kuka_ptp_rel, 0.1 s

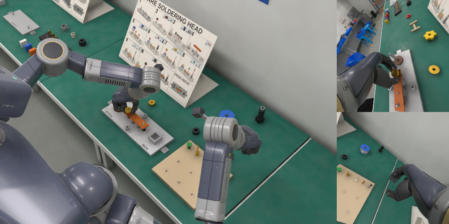R joints 75 76 -60 104 60 -91 31, 478 -395 192, 0 0 -100, 97 -26 0, 30, tips 15 24 124, 24 69 125, 6 69 125, -10 40 66, -22 39 59. L joints -8 94 -114 51 90 -106 149, 538 55 58, 0 0 -100, 7 -100 0, 22, tips 15 -27 125, 24 -64 126, 6 -63 126, -10 -41 66, -21 -39 59. Torso joints 502. Base. Camera -175 -587 1097, 56 37 -74, 54 -84 0

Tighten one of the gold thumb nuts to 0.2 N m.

R: GRIP(30.3)
L: PTP_REL {A1 0.04, A2 0.01, A3 0.02, A4 0.06, A5 -0.01, A6 0.00, A7 0.02}
L: GRIP(4.7)
L: SET_ring({ring_x 0.0, ring_y 0.0, ring_z -1.0})
L: SET_little({little_x 1.0, little_y 1.0, little_z -1.0})
